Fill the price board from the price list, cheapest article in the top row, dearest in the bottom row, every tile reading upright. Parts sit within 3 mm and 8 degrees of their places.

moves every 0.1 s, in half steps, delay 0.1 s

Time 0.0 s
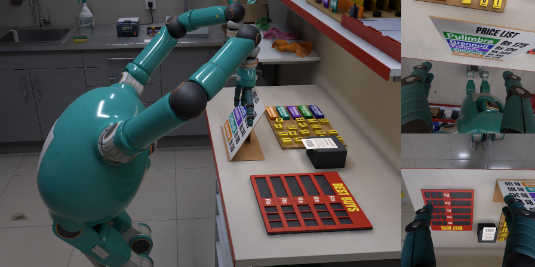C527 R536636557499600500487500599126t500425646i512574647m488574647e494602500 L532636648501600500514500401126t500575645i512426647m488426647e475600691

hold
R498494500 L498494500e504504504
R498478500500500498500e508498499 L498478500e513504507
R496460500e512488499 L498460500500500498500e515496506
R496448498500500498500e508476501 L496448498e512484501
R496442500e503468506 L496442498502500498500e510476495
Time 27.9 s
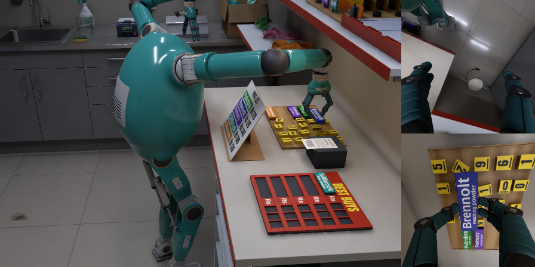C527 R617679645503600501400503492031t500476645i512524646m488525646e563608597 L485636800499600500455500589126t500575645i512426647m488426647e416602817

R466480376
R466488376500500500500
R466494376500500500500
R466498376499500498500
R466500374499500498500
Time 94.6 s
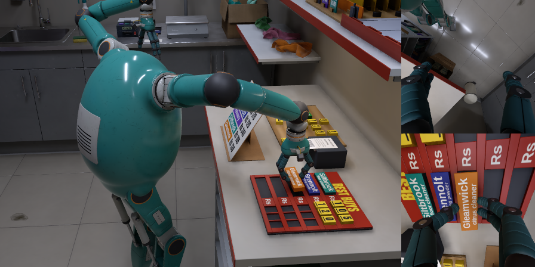C527 R578691549507600503401507492032t500475645i512524647m488524646e516600514 L438636738499600500437500578126t500575645i512426647m488426647e368602740

R500500500
hold
R500500500
R502508502502502502500
R503516504
R502518502
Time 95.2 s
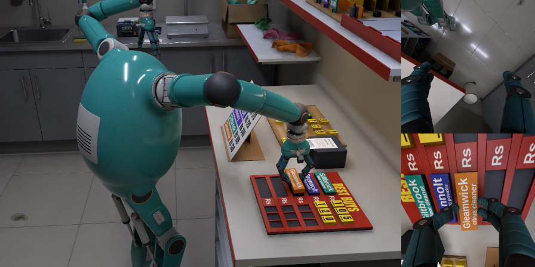C527 R578693549507600504401507493032t500475645i512524647m488524646e516600514 L438636738499600500437500578126t500575645i512426647m488426647e368602740

R500514500
R498508498500502500500
R495504497
R500506498497500505500
R502508502493500509500
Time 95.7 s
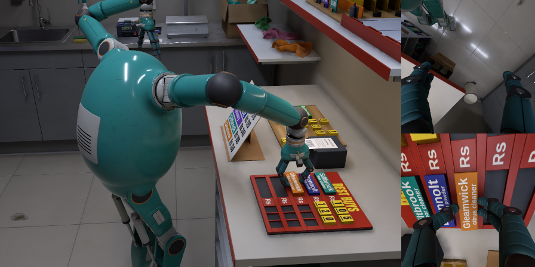C527 R578696549507600504400507494032t500475645i512524647m488524646e517601515 L438636738499600500437500578126t500575645i512426647m488426647e368602740

R502506502
hold
R500500500498500500500
hold
hold
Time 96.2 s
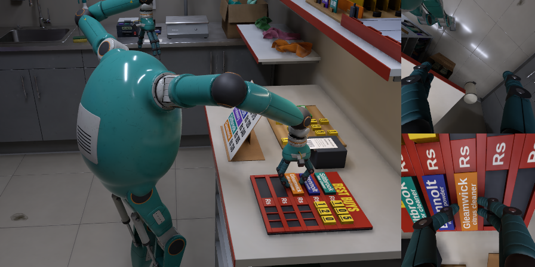C527 R578697549503600500400503494032t500475645i512524647m488524646e520602516 L438636738499600500437500578126t500575645i512426647m488426647e368602740

Rt500506499i500495499m500495499
R500502500t500502500i500498500m500498500
R500500500t500499500i500501500m500501500
R500496500t500498500i500502500m500502500
R500484500t500498500i500503500m500503500
